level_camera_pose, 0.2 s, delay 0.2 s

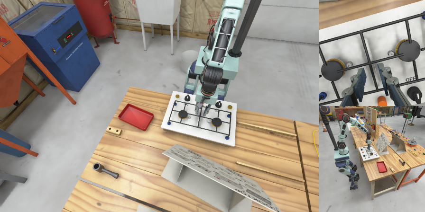R 184 737 454, 0 100 1, -95 -1 30, 30. Base. Camera 1717, -5 82 56, 100 6 0
R546684363500600501405499530030 B500500500

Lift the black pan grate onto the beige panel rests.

R546687363499600500405499530030
